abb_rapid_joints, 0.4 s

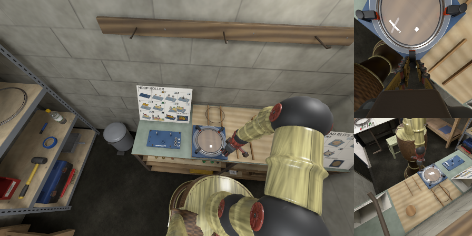R joints 12 -1 72 95 -2 13 -60, 385 -80 850, 1 -1 -100, 76 -65 1, 20. Torso joints 336. Base. Camera 42 202 1811, 49 9 -87, 17 -98 0
MoveAbsJ [12.5,-0.6,72.2,95.2,-1.9,12.6,-60.1], vmax, fine, tool0;
g_MoveTo 19.8;
Set_torso [335.6];
Set_base [0.0,0.0,0.0];

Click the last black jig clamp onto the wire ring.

MoveAbsJ [12.4,-0.3,72.3,94.9,-2.5,12.5,-59.6], vmax, fine, tool0;
g_MoveTo 0.1;
Set_base [0.1,0.0,0.0];
